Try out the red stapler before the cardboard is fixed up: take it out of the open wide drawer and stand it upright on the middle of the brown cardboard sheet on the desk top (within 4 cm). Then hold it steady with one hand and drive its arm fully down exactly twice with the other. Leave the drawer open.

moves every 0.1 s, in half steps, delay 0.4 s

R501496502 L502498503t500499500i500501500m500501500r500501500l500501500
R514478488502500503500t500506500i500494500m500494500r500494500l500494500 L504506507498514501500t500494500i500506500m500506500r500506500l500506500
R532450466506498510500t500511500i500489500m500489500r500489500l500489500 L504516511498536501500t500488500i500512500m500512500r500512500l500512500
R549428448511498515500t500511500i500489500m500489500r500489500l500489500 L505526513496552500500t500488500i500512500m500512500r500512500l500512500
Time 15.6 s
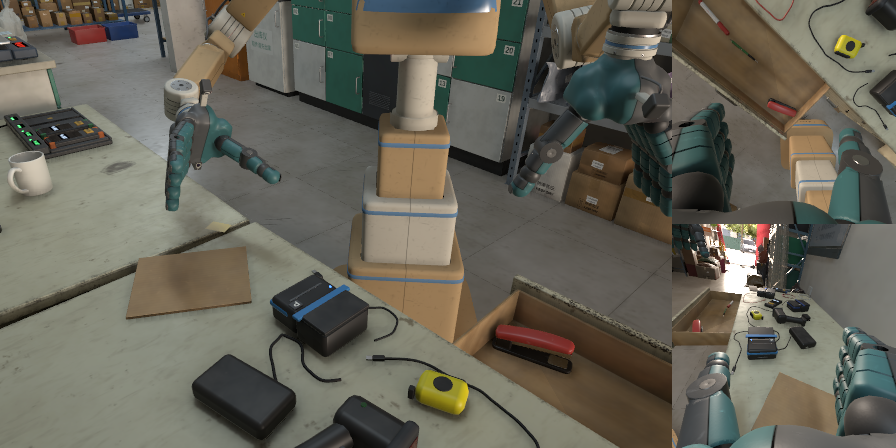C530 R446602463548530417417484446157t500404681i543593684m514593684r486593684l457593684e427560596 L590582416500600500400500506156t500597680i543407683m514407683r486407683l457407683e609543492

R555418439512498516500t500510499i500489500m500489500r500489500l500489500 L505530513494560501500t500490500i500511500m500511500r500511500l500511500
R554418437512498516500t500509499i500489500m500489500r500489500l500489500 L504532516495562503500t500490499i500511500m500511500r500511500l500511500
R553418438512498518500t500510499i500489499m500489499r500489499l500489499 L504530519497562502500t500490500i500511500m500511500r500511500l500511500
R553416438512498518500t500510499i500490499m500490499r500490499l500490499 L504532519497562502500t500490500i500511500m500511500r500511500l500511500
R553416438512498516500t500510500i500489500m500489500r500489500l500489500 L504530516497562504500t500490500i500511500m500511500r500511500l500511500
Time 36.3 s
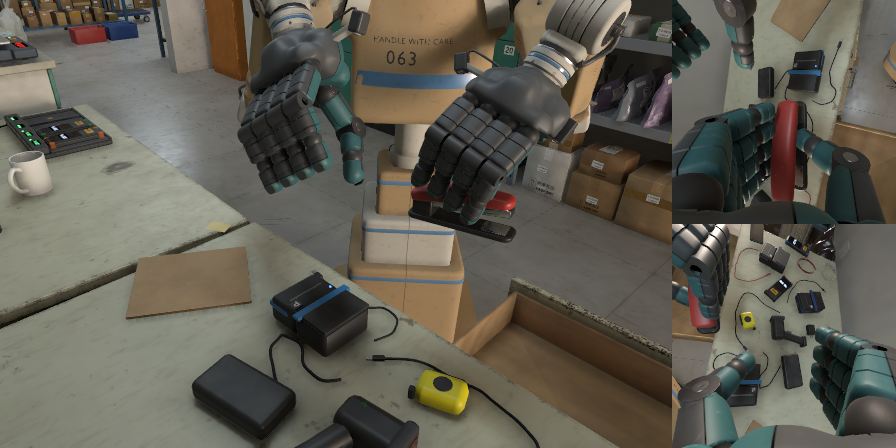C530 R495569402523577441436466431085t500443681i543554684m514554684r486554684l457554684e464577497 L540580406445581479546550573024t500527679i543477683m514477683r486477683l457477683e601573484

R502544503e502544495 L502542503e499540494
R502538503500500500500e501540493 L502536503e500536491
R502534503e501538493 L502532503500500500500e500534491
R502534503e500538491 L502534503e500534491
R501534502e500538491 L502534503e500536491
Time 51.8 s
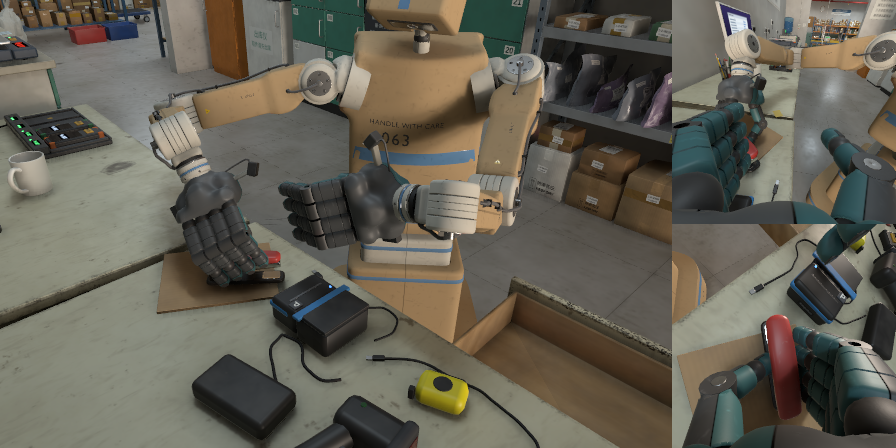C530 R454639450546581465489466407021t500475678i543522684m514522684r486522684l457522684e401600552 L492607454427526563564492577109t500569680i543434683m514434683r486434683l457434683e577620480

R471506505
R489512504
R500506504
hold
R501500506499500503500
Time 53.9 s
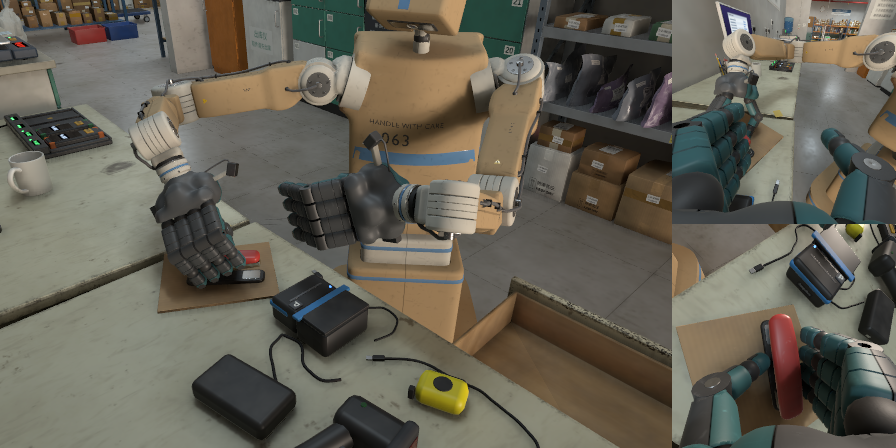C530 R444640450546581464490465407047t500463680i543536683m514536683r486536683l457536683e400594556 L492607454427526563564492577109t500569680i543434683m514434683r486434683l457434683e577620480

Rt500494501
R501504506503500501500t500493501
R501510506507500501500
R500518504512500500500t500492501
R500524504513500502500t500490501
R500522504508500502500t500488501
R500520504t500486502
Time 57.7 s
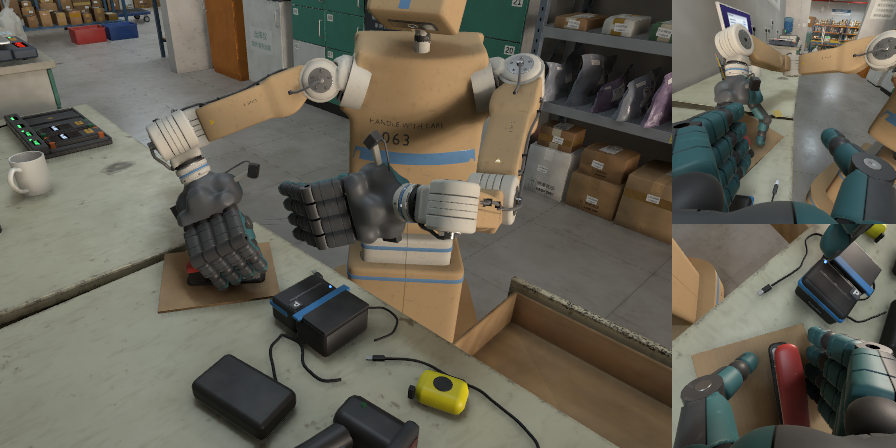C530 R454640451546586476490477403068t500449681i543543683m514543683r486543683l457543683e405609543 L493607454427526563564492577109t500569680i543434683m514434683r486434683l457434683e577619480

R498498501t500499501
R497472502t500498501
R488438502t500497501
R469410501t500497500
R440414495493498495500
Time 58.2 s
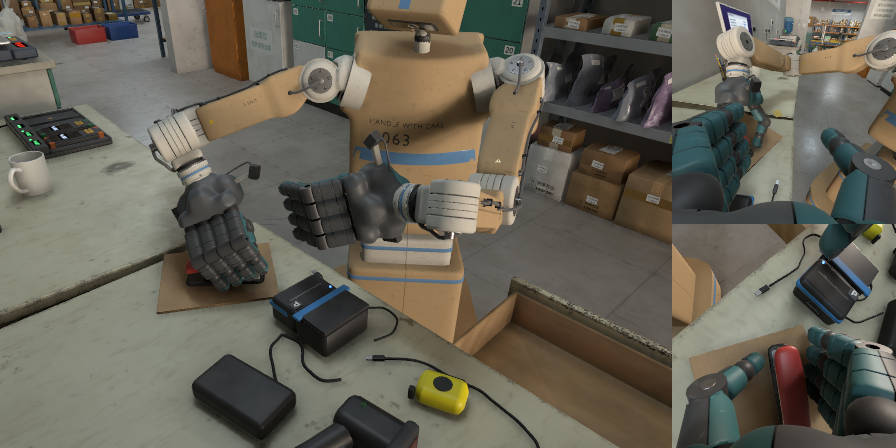C530 R455641451546585474490476403060t500457680i543543683m514543683r486543683l457543683e405609544 L493606454427526563563492577109t500569680i543434683m514434683r486434683l457434683e577619480

R407442481485496485500
R385470470481496479500
R375490465477494476500
R377504465477494476500
R391518469479496479500
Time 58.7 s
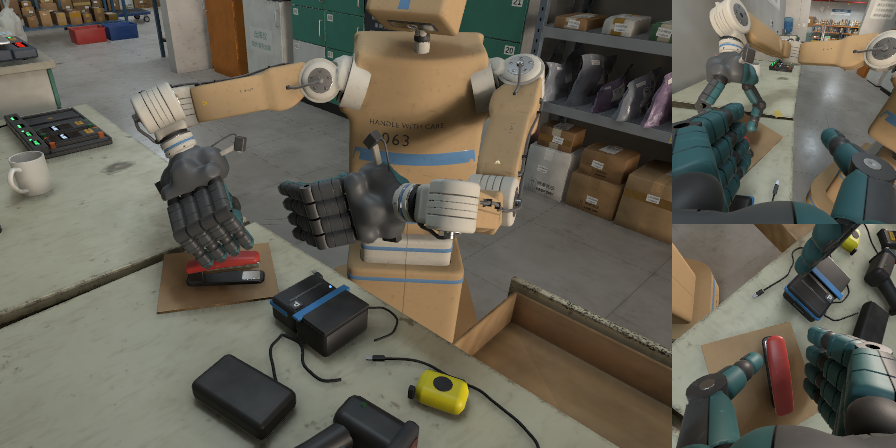C530 R447625450546584471490472404063t500455681i543543683m514543683r486543683l457543683e401592547 L493606454427526563564492577109t500569680i543434683m514434683r486434683l457434683e577620480

R414532477486498487500
R442548487494500494500
R468556495499500498500
R482556501
R490548503
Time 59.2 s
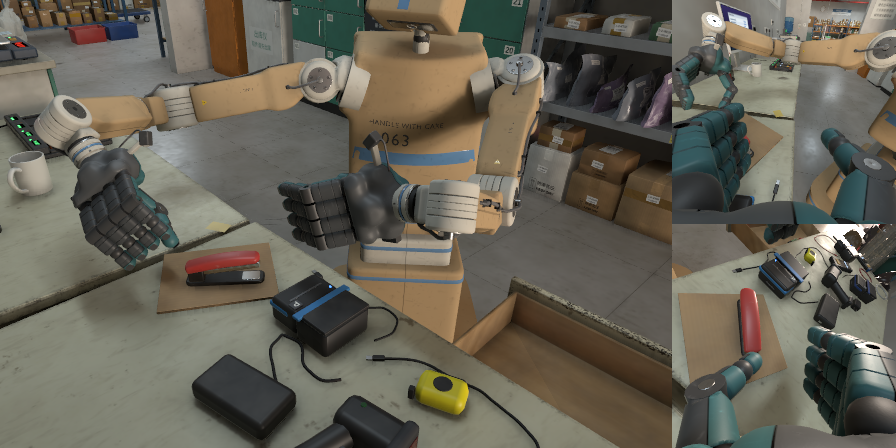C530 R412624440565564458487455412064t500454681i543543683m514543683r486543683l457543683e403597541 L492607454427526563563492577109t500569680i543434683m514434683r486434683l457434683e577620480

R497538502
R499526503
R502514503
R502506503
hold
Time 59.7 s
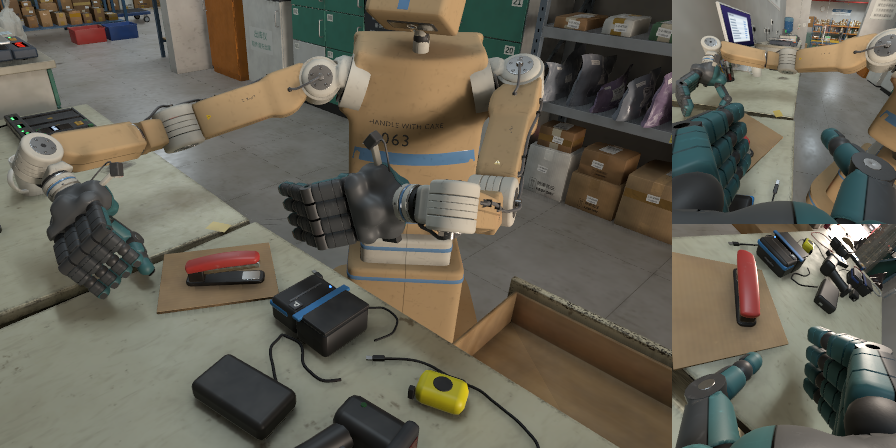C530 R404636438567561457486454412064t500454681i543543683m514543683r486543683l457543683e406603536 L492607454427526563563492577109t500569680i543434683m514434683r486434683l457434683e577620480

hold
hold
R502502503498500501500t500498500
hold
hold
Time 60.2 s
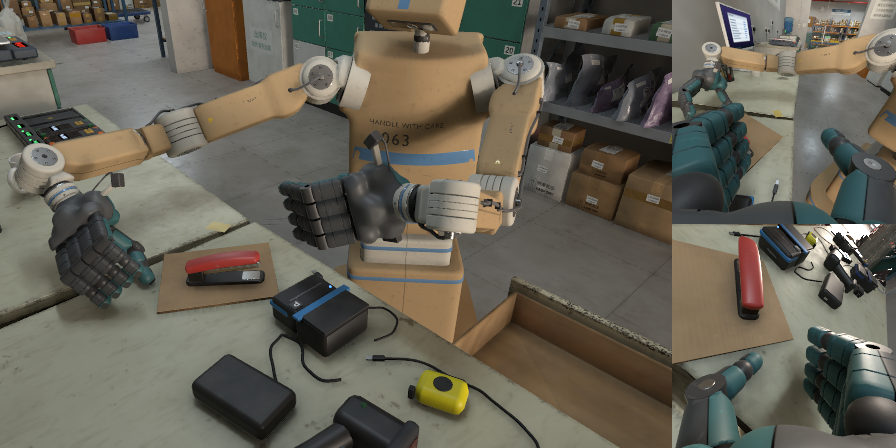C530 R403641438566562458486455412063t500455681i543543683m514543683r486543683l457543683e407605535 L493607454427526563564492577109t500569680i543434683m514434683r486434683l457434683e577620480

R506504503
R511508503t500497500
R521508504
R530506504t500495500
R532506505t500494501
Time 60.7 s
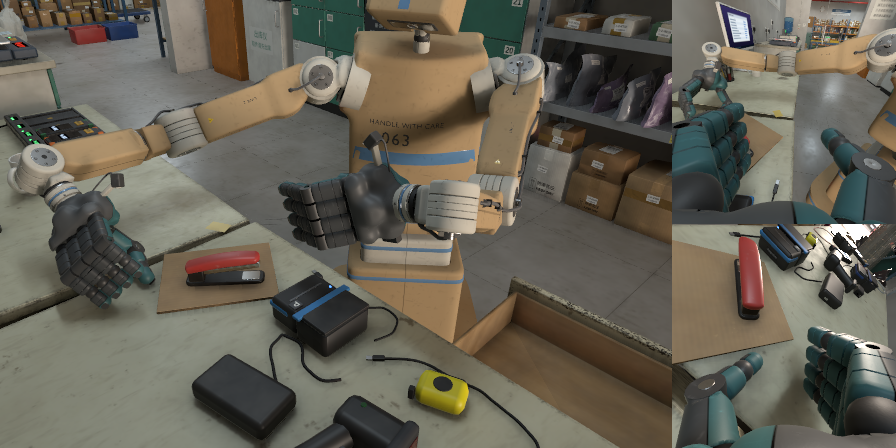C530 R403641438567562458486455412063t500455680i543543683m514543683r486543683l457543683e407605535 L492607454427526563564492577109t500569680i543434683m514434683r486434683l457434683e577620480

R528504505t500492501
R519504505
Rt500490502
hold
Rt500489502
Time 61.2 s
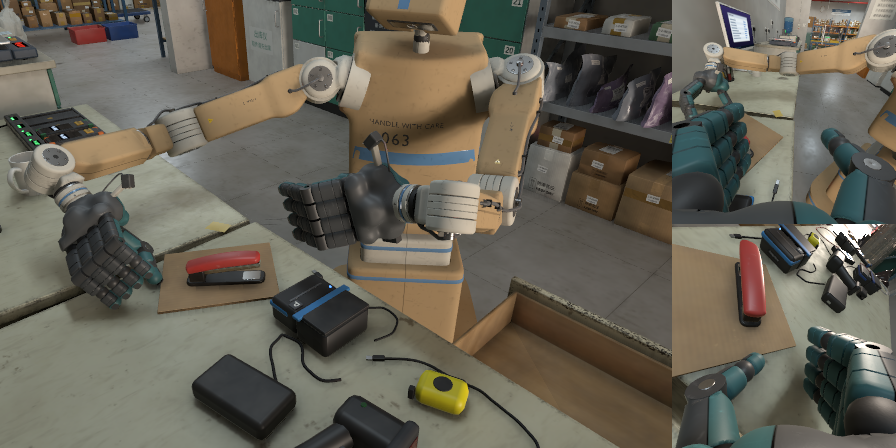C530 R408641439566562458487455412060t500458679i543543683m514543683r486543683l457543683e406606538 L492607454427526563564492577109t500569680i543434683m514434683r486434683l457434683e577620480

Rt500488502
Rt500488502
R509506504t500487502
R518506504t500487502
R528506505t500486501
R535506506
R536506507
R533506506t500487501
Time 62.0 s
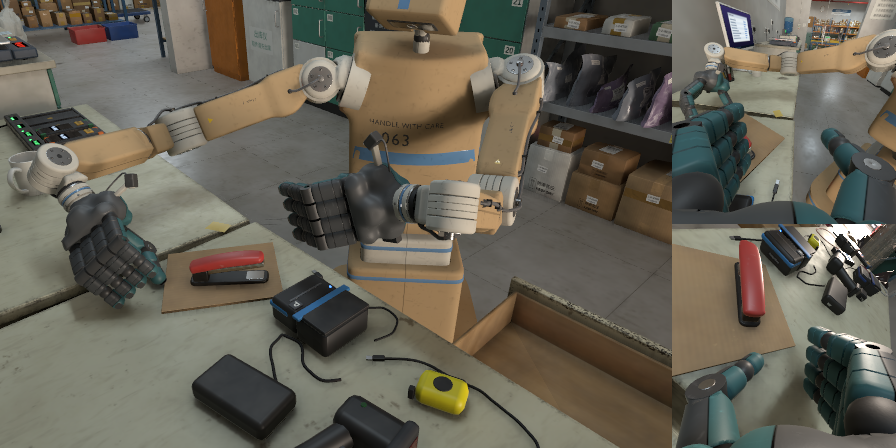C530 R409641439566562458487454412061t500456680i543543683m514543683r486543683l457543683e405606539 L493607454427526563564492577109t500569680i543434683m514434683r486434683l457434683e577620480

R529508507
R521508504
hold
hold
R500492504t500485501i500503500m500503500r500503500l500503500 L493500508501502502500
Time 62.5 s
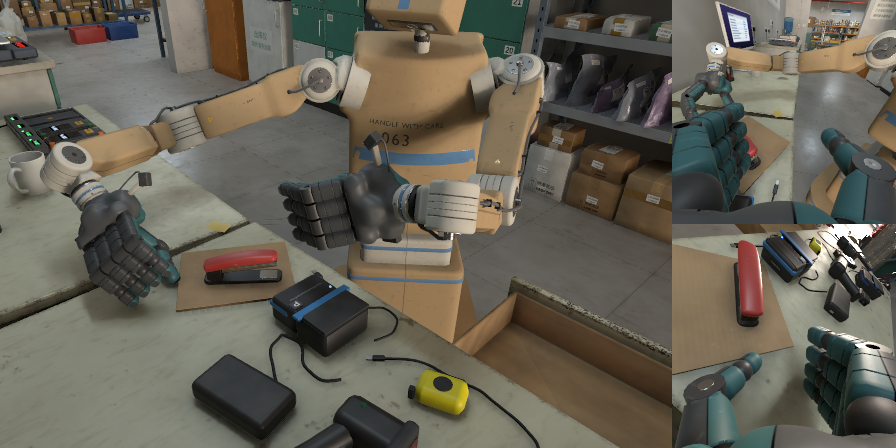C530 R416641439566562458487455412064t500454680i543543683m514543683r486543683l457543683e404606543 L492607454427526563564492577109t500569680i543434683m514434683r486434683l457434683e577620480

R494474506t500478500i500509500m500509500r500509500l500509500 L484504516504504503500
R502452512t500476499i500512500m500512500r500512500l500512500 L479506521505506502500
R518436524t500490499 L479506521505508502500
R541436537495500496500t500502499 L479506521504508503500
R559444545495498491500t500508500 L481508520503506501500
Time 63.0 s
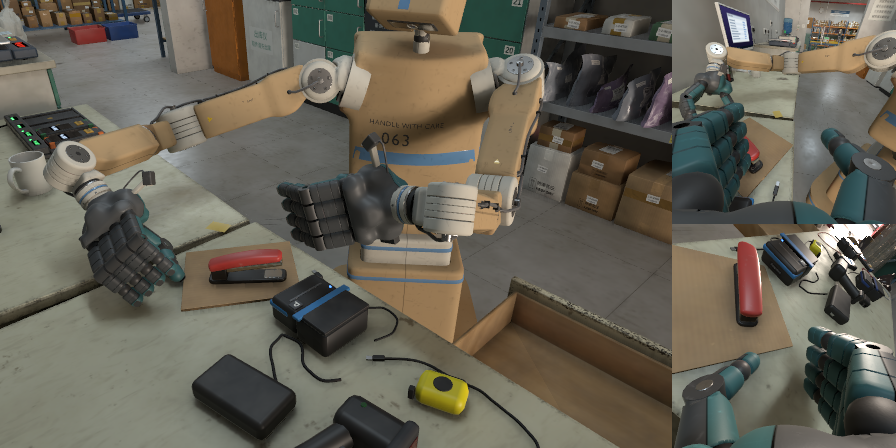C530 R417639439566562458487455412072t500447681i543544683m514544683r486544683l457544683e404606544 L491607454427525564564492576109t500569680i543434683m514434683r486434683l457434683e577620480

R564466544498496488500 L484508516503504501500
R562480541497496486500t500505500 L485506515503504501500
R554488534495496487500 L486504512503504501500
R543490531497496490500 L489502513503504501500
R525492520499496494500 L494500510
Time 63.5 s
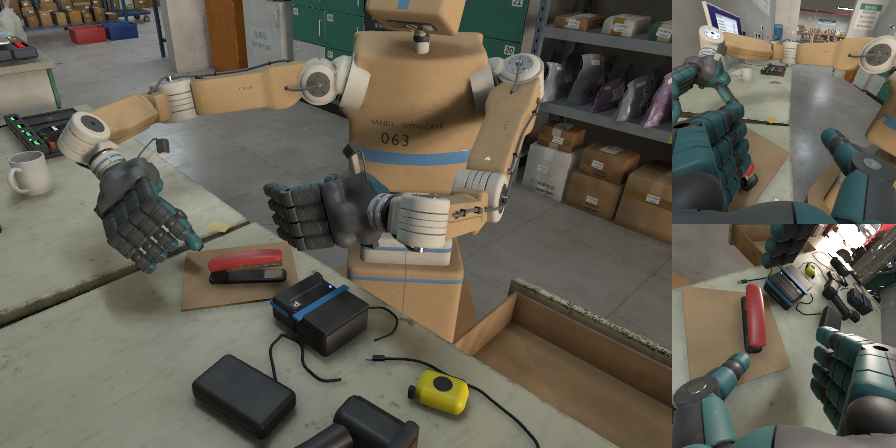C530 R429625448570558457485454413091t500438680i543555683m514555683r486555683l457555683e399588558 L485610460432521570570489571109t500569680i543434683m514434683r486434683l457434683e571618482

R509492511
hold
hold
hold
hold
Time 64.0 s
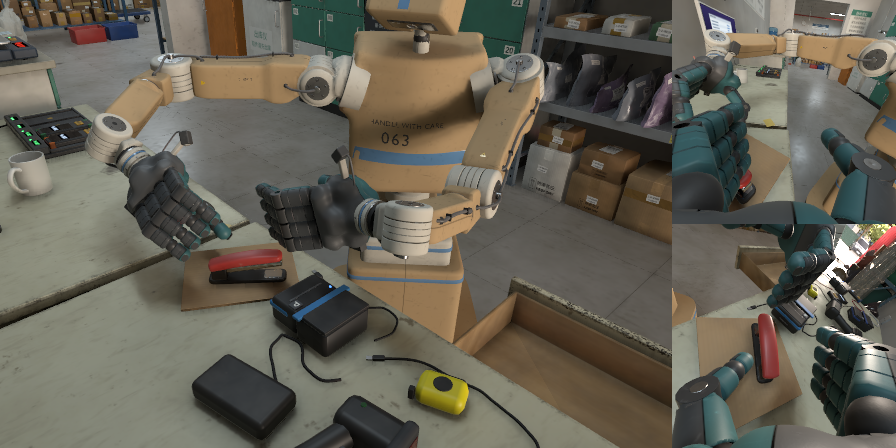C530 R438624452575552458484453413089t500441680i543555683m514555683r486555683l457555683e399580562 L482611462434519573572488568109t500569680i543434683m514434683r486434683l457434683e568616483

R502496508
R506504506498502501500t500506500i500494500m500494500r500494500l500494500 L503500501
R510516501t500511500i500489500m500489500r500489500l500489500 L502508499
R511526499500502500500t500512500i500488500m500488500r500488500l500488500 L501512497
R511528499500502500500t500512500i500488500m500488500r500488500l500488500 L500512496
R508526502498502501500t500512500i500488500m500488500r500488500l500488500 L501508497
R506522503498502501500t500512500i500488500m500488500r500488500l500488500
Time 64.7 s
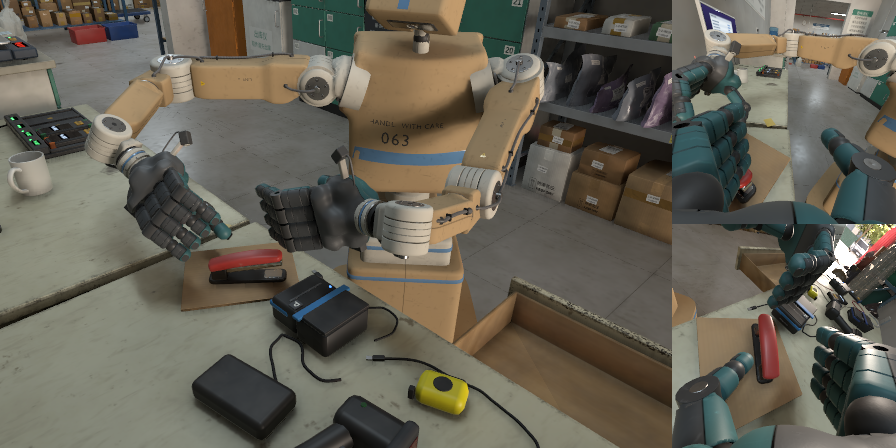C530 R438625452575552458484453413087t500441680i543554683m514554683r486554683l457554683e399580563 L482612461434519573572488569109t500569680i543434683m514434683r486434683l457434683e568616483

R504522503t500512500i500488500m500488500r500488500l500488500 L503496505
R502518503t500512500i500488500m500488500r500488500l500488500
R502516503t500512500i500488500m500488500r500488500l500488500
R502514503t500505500i500493500m500493500r500493500l500493500
R502510503t500501499i500502499m500502499r500502499l500502499
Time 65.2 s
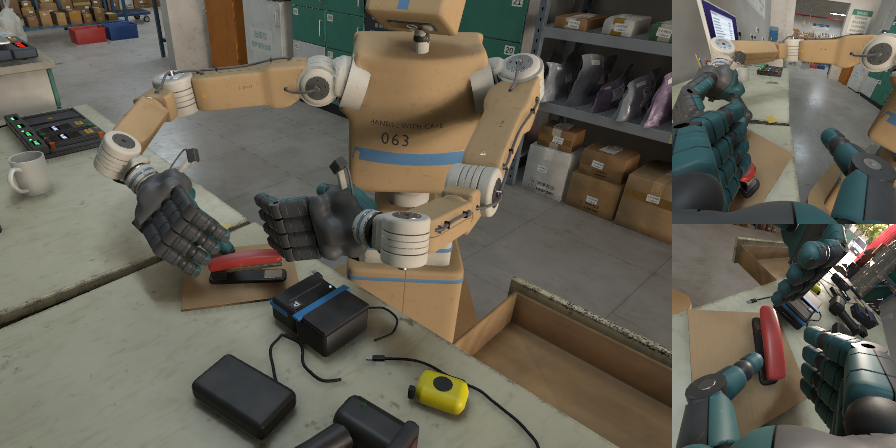C530 R440633451574551456482452414054t500457681i543536684m514536684r486536684l457536684e399591563 L481615460434519573572488568109t500569680i543434683m514434683r486434683l457434683e568615482

Rt500502498i500503499m500503499r500503499l500503499
hold
Rt500507498i500495499m500495499r500495499l500495499
R501496506t500507499
Rt500507499
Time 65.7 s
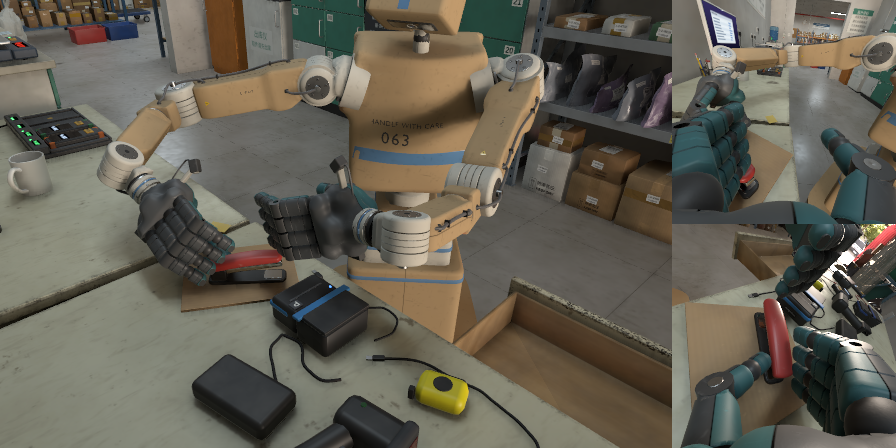C530 R440638451574551456482452414033t500467680i543525683m514525683r486525683l457525683e400597562 L481615460434519573572488569109t500569680i543434683m514434683r486434683l457434683e568615482

Rt500507499
Rt500508498i500495499m500495499r500495499l500495499
Rt500509498
L503496505
hold
hold
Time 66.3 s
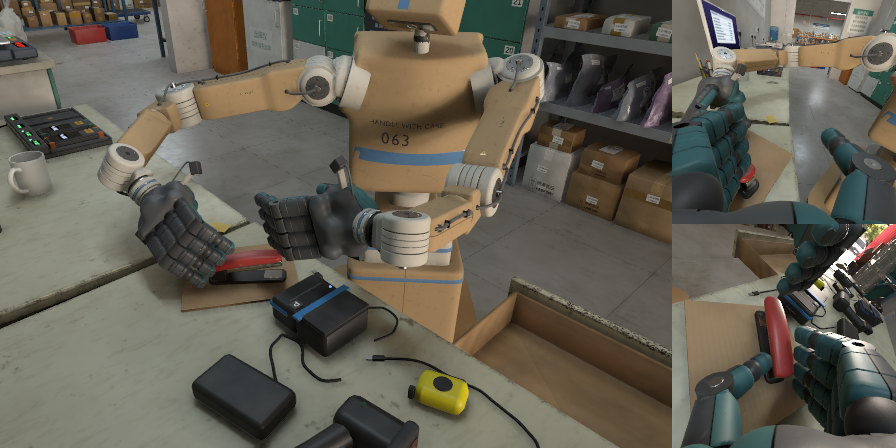C530 R440639451574551456483452414029t500470679i543525683m514525683r486525683l457525683e400597562 L481615460434519573572488569109t500569680i543434683m514434683r486434683l457434683e568615482

L498508505
L496522505
L497530504
L502534503
L505534504
L505536504
L502528503l500498500
L500520504l500497500
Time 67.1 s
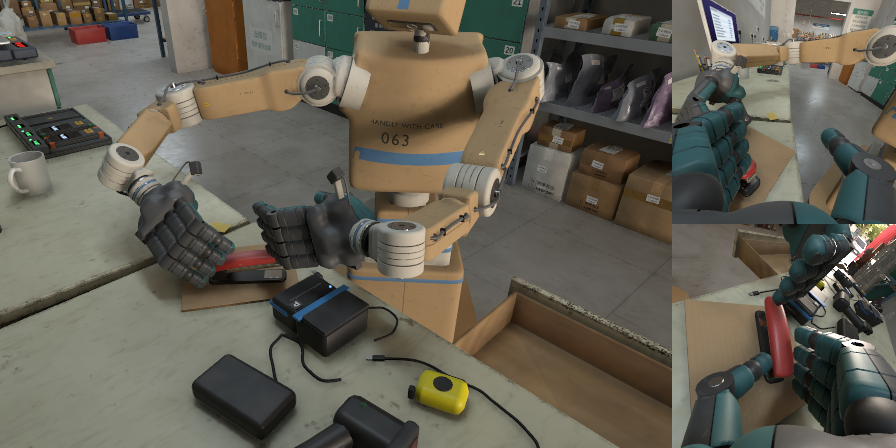C530 R440639451574552456483452414029t500470680i543525683m514525683r486525683l457525683e400597562 L480620460434519573572488568109t500569680i543434683m514434683r486434683l457434683e567615483

Ll500496500
Ll500495500
Ll500494500
hold
Ll500493500
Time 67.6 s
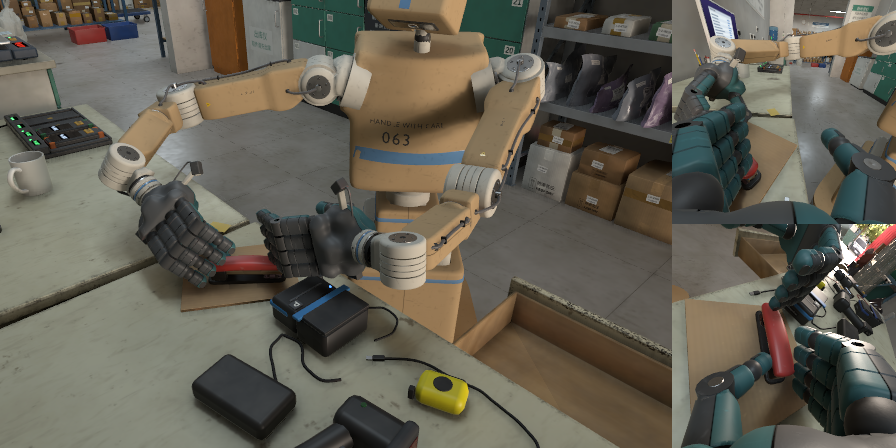C530 R440639451574552456483451414030t500469680i543525683m514525683r486525683l457525683e400598562 L480625460433518572572492569106t500569680i543437683m514437683r486437683l457437683e567616483

L500516504l500492500
L500522504
Ll500491500
Ll500490500
Ll500489500
Ll500488500
L498516505l500487499
L500496504
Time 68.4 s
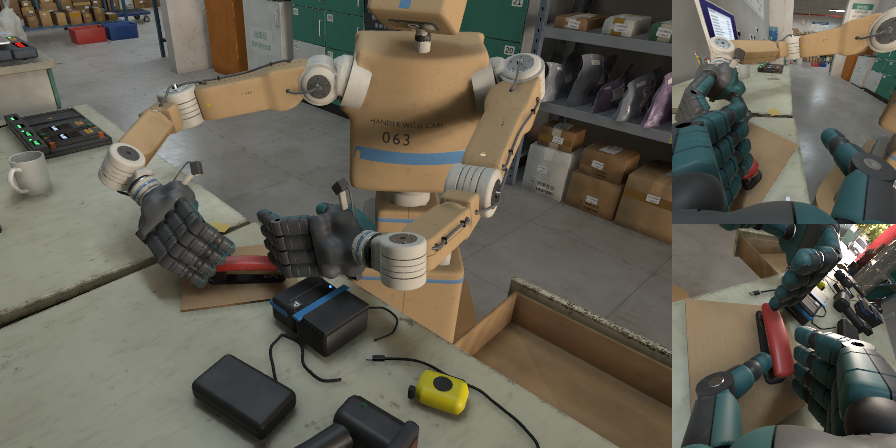C530 R440639451574552456483451414030t500469680i543525683m514525683r486525683l457525683e400598562 L480625460433518572572493569106t500569680i543437684m514437684r486437684l457437684e567616483

L500472504l500486499
L500458504l500486499
L502460503l500487499
L505470504l500488499
L506482506l500498500
L506500506l500501500
L505514504l500502500
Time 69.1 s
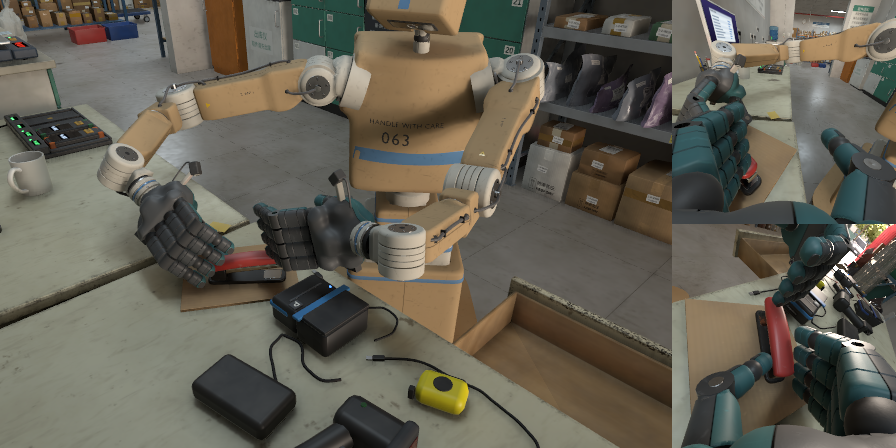C530 R440639451574551456483452414029t500470680i543525683m514525683r486525683l457525683e400598562 L480620460434519572572490569109t500569680i543434683m514434683r486434683l457434683e567616483

L503530505
L503538505
L503540505
L503540505
L501532506l500498500
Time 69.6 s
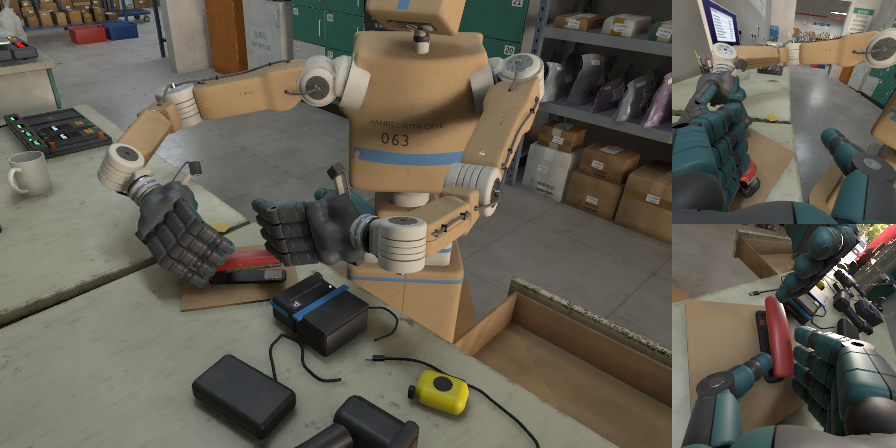C530 R440639451574552456483452414029t500470680i543525683m514525683r486525683l457525683e400597562 L480619460434519573572488569110t500569680i543433683m514433683r486433683l457433683e567615482

L499524507l500497500
Ll500496500
Ll500495500
Ll500494500
Ll500493500
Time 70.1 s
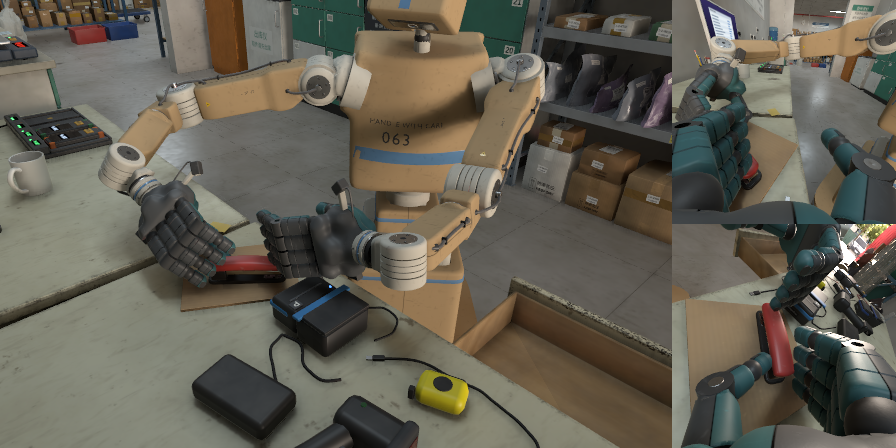C530 R440639451574552456483451414030t500469680i543525683m514525683r486525683l457525683e400598562 L481625460433518572572493569107t500569680i543437683m514437683r486437683l457437683e568616483

hold
Ll500492500
L498516505l500491500
L498496505
L499470507l500490500
L501454506l500489500
L506452503
Rt500508498 L529446491503498496500l500494500
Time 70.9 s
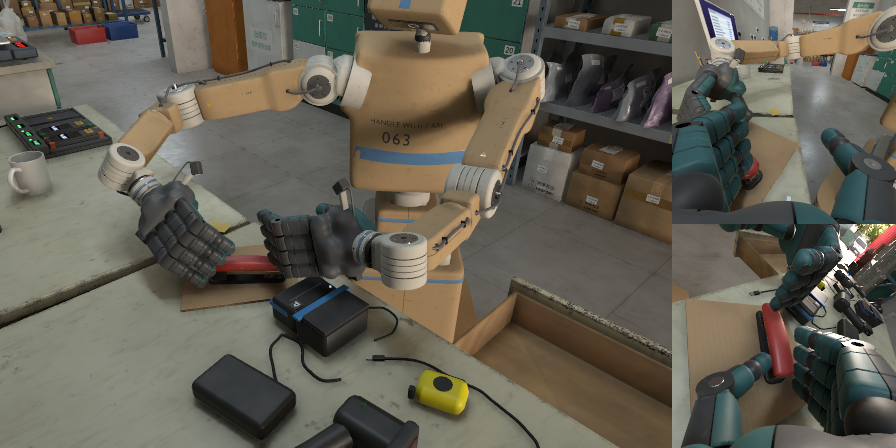C530 R440639451574552456483451414030t500469680i543525683m514525683r486525683l457525683e400598562 L480625460433519572572494569106t500569680i543437683m514437683r486437683l457437683e568617483

R501494506t500509498r500495499 L549446477498494497500l500499500
R497494511t500510497i500495499m500495499l500495499 L558460465494484497500l500501500
R492496514t500508498i500496499m500496499l500496499 L558472461488476495500
R486496517t500505498i500498499m500498499r500498499l500498499 L554484458487472493500
R484496520t500504499 L548488459487472493500
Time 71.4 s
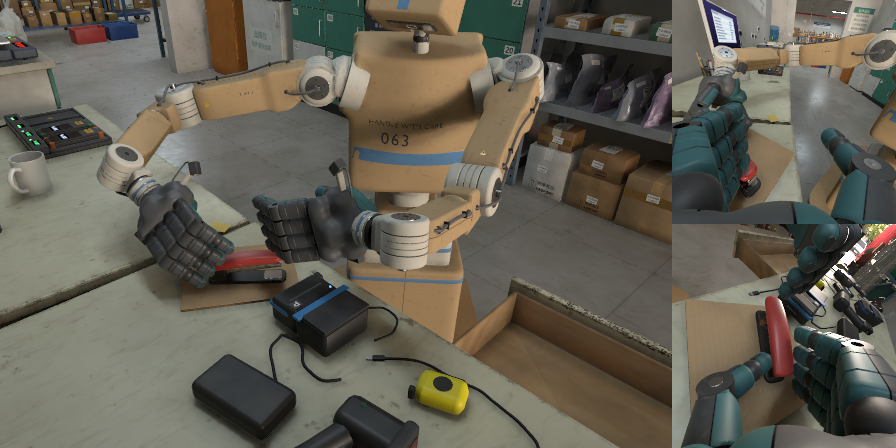C530 R440639451574551456482452414029t500470680i543524683m514524683r486524683l457524683e400597562 L482615458433520572571488569110t500569680i543433683m514433683r486433683l457433683e569615481

R484496520t500504499 L546492460487472493500
R486494517i500498500m500498500l500498500 L545492461487474493500
Rr500498500 L543492462487474493500
R499496507 L539492467487476493500
L524494482
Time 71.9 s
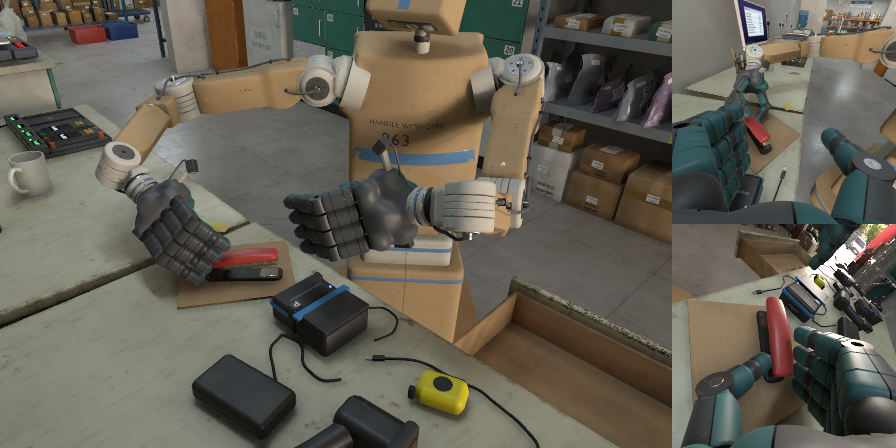C530 R437639453574551456482452414030t500469680i543524683m514524683r486524683l457524683e399593565 L496608446421531553553493584110t500569680i543433683m514433683r486433683l457433683e582621479

L508496498497496499500
L501498502
hold
hold
hold
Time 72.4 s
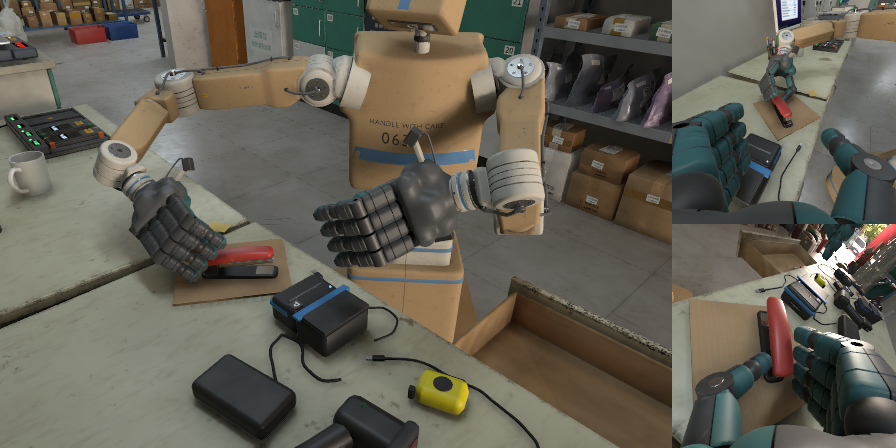C530 R435639455574551456482452414030t500469680i543524684m514524684r486524684l457524684e399590566 L506607436414541531534500594110t500569680i543434683m514434683r486434683l457434683e591625479

hold
R502494508
R503494510 L501498502
hold
hold
R496494500
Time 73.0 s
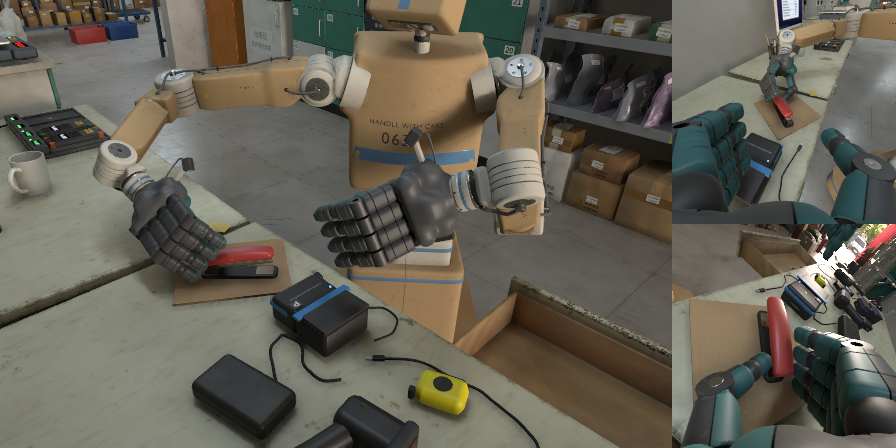C530 R435639455574551456482452414030t500469680i543524684m514524684r486524684l457524684e399590565 L506607436414541530534500594110t500569680i543434683m514434683r486434683l457434683e591625479

R486494496
R478494489
R473494485
R470496483
R466494480
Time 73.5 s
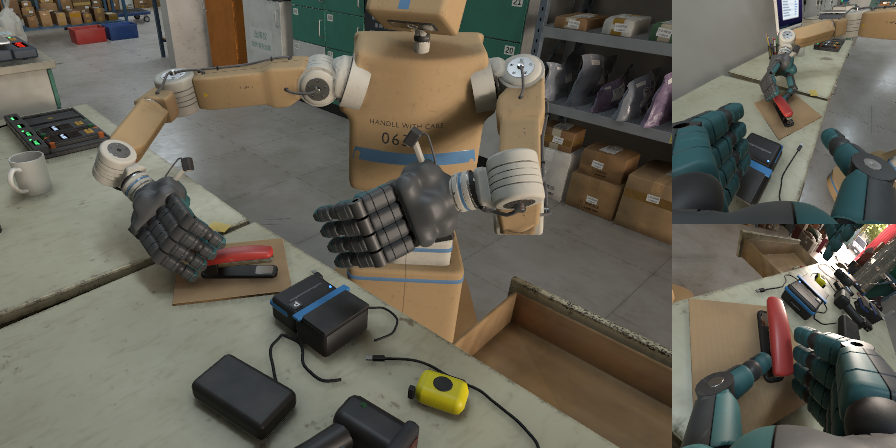C530 R435639455574552456482452414030t500469680i543524684m514524684r486524684l457524684e399590566 L506607436414541530534500594110t500569680i543434683m514434683r486434683l457434683e591625479

R468494479
R469496481
R473496485
R479496487
R486494492
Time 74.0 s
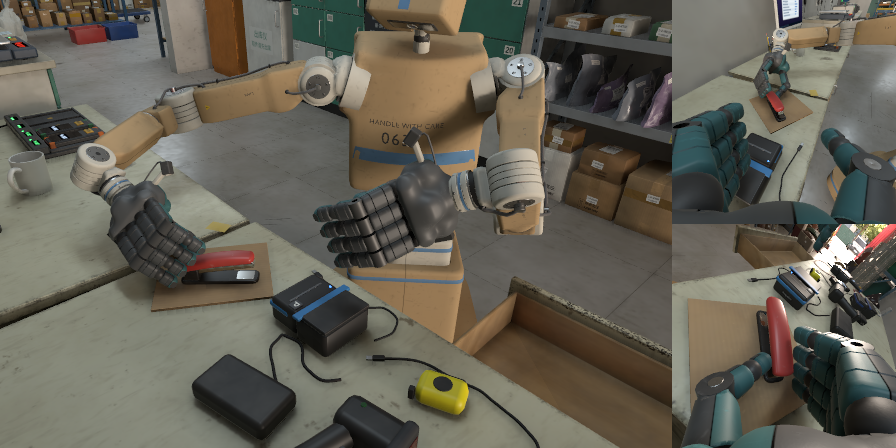C530 R426639449574551457483452414030t500469680i543524684m514524684r486524684l457524684e400599559 L506607436414541530533500594110t500569680i543434683m514434683r486434683l457434683e591625479

R494496497
R497496499
hold
hold
hold
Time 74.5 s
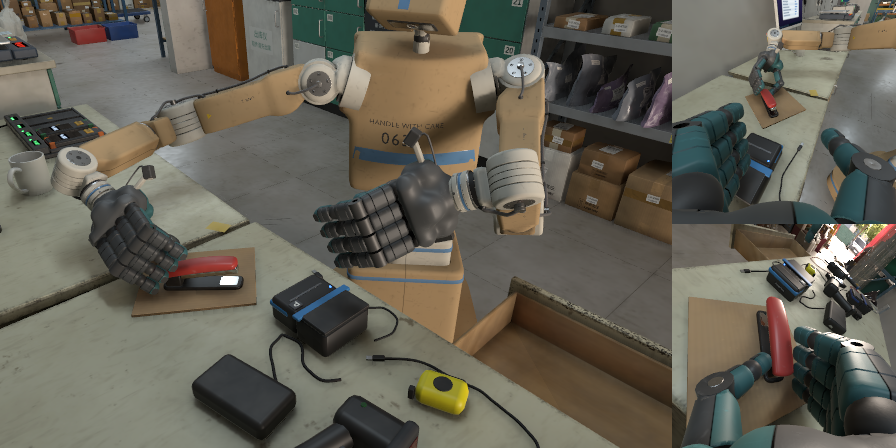C530 R419639445574551457482452414030t500469680i543524684m514524684r486524684l457524684e402605551 L506607436414541530533500594110t500569680i543434683m514434683r486434683l457434683e591625479

hold
hold
R501494502
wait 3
R494494510
R485494515
R485496518
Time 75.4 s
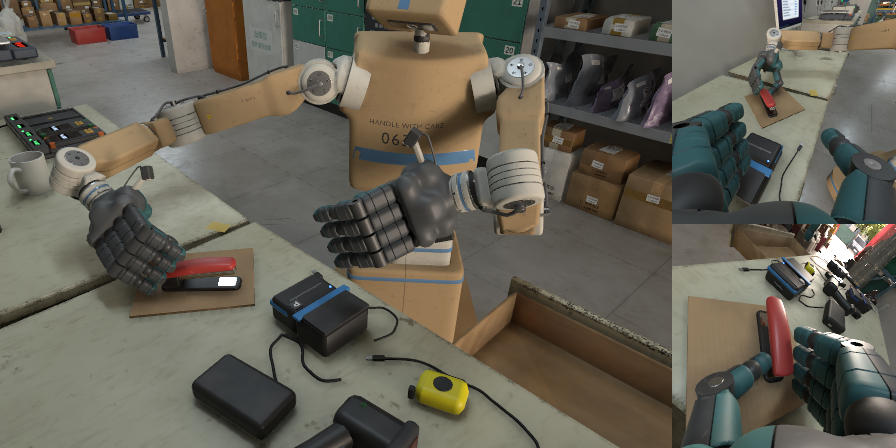C530 R419639445574552456482452414030t500469680i543524684m514524684r486524684l457524684e403605551 L506607436414541530534500594110t500569680i543434683m514434683r486434683l457434683e591625479

R488496516
R494494510
hold
L503496501
hold
Rt500503499
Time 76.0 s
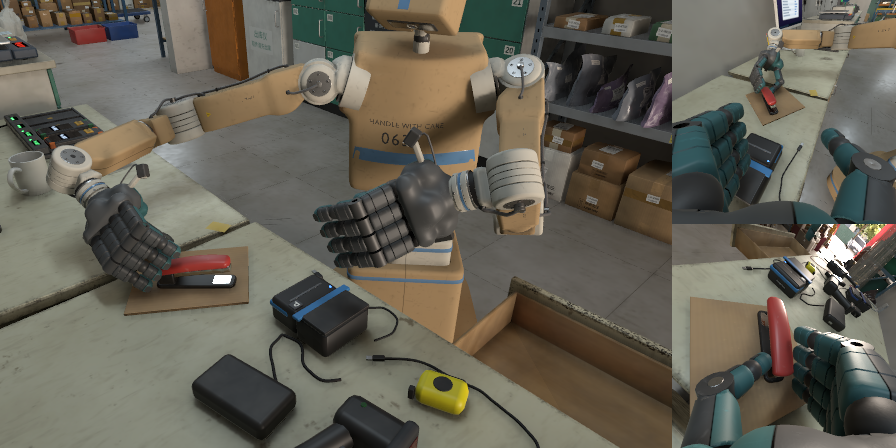C530 R415639447574551456482452414030t500469680i543524684m514524684r486524684l457524684e402603552 L506607436414541530534500594110t500569680i543434683m514434683r486434683l457434683e591625479

Rt500501500i500499500m500499500r500499500l500499500
Rt500499500i500501500m500501500r500501500l500501500
Rt500499500i500502500m500502500r500502500l500502500
Rt500498500i500503500m500503500r500503500l500503500
Rt500498500i500503500m500503500r500503500l500503500
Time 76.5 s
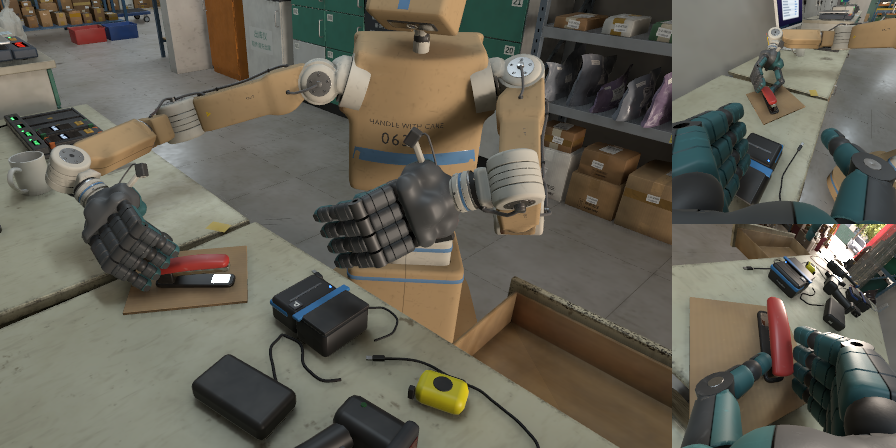C530 R415639447574552456482452414030t500469680i543524684m514524684r486524684l457524684e402603552 L506607436414541530534500594110t500569680i543434683m514434683r486434683l457434683e591625479

Rt500494500i500507500m500507500r500507500l500507500
Rt500488500i500513500m500513500r500513500l500513500
Rt500486500i500515500m500515500r500515500l500515500
Rt500490500
Rt500495500
R503496505
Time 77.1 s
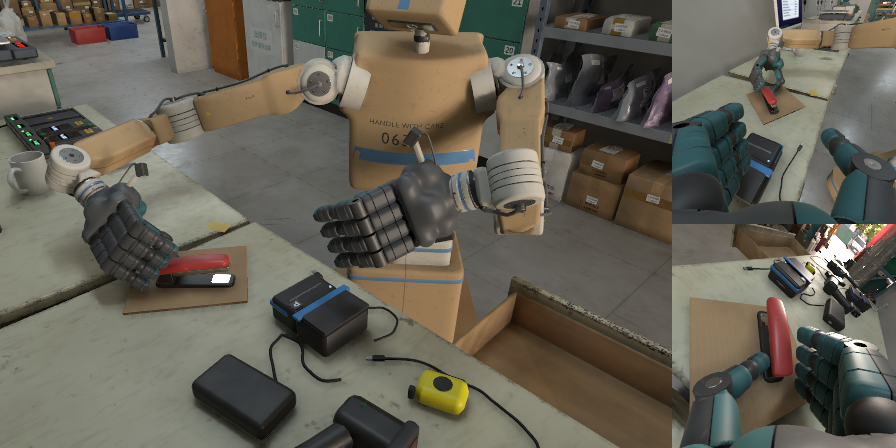C530 R415638447574552456482452414041t500464680i543530684m514530684r486530684l457530684e402603552 L506607436414541530534500594110t500569680i543434683m514434683r486434683l457434683e591625479

R503492505
R499476507
R495456512
R490436515
R485426518
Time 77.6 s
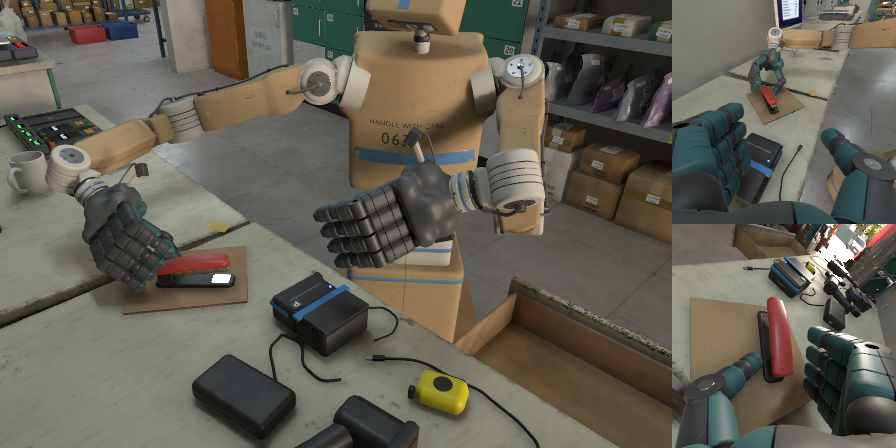C530 R415639448574552456482452414063t500454680i543543684m514543684r486543684l457543684e402603552 L506607436414541530534500594110t500569680i543434683m514434683r486434683l457434683e591625479

R477424520
R471428521
R474436519
R479448516
R491468512
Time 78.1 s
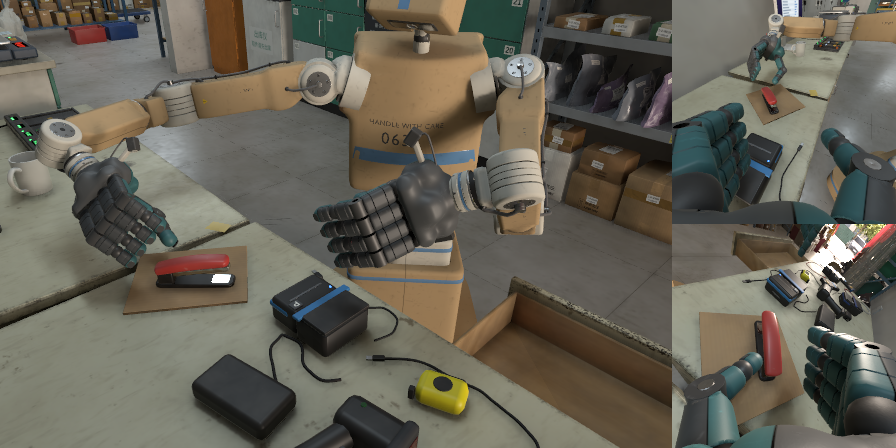C530 R412624450573552456482452414064t500454680i543543684m514543684r486543684l457543684e400594554 L506607436414541531534500594110t500569680i543434683m514434683r486434683l457434683e591625479

R499486507
hold
hold
hold
L502496503
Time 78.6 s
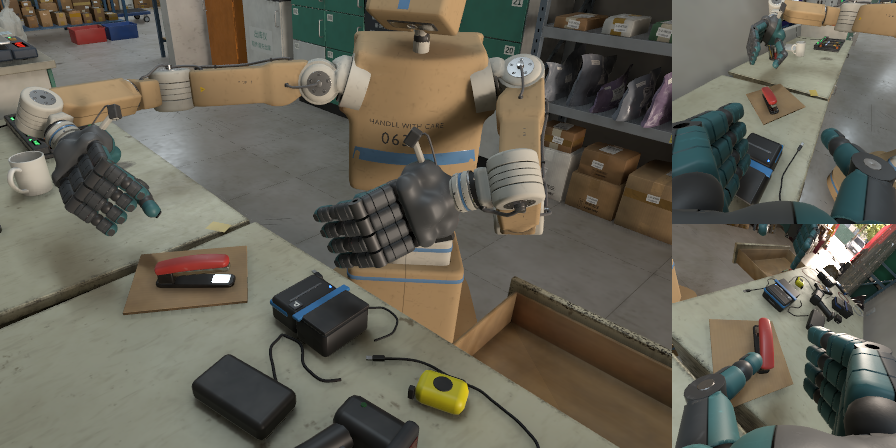C530 R406612453574552456482452414064t500454680i543543684m514543684r486543684l457543684e399585554 L506607436414541530534500594110t500569680i543434683m514434683r486434683l457434683e591625479

hold
hold
hold
R506496506
hold
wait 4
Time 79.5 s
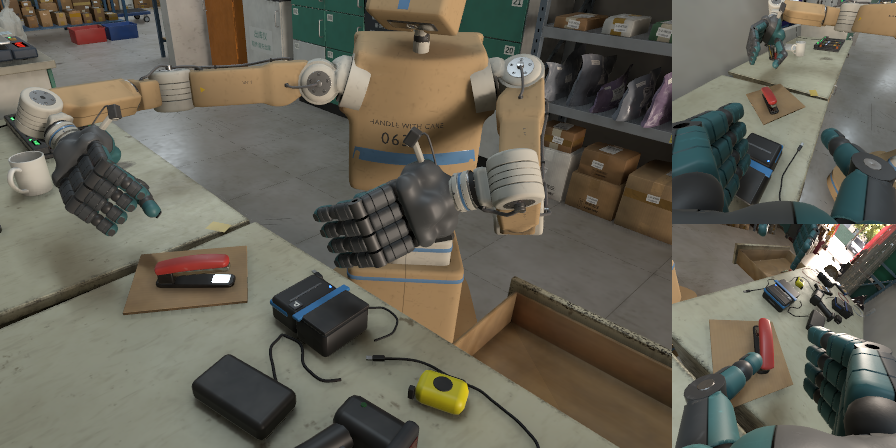C530 R406612453574551456482452414064t500454680i543543684m514543684r486543684l457543684e399585554 L506607436414541530534500594110t500569680i543434683m514434683r486434683l457434683e591625479

hold
hold
hold
hold
hold
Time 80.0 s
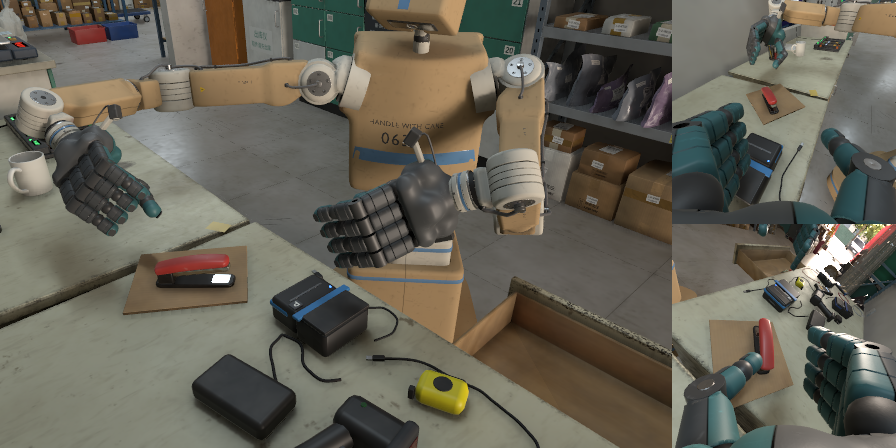C530 R406612453574552456482452414064t500454680i543543684m514543684r486543684l457543684e399585554 L506607436414541530534500594110t500569680i543434683m514434683r486434683l457434683e591625479

hold
hold
hold
hold
hold
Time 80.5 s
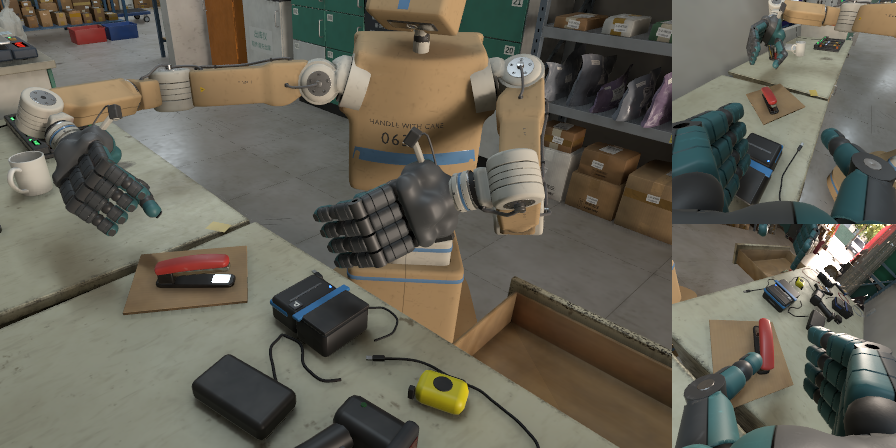C530 R406612453574552456482452414064t500454680i543543684m514543684r486543684l457543684e399585554 L506607436414541530534500594110t500569680i543434683m514434683r486434683l457434683e591625479

done
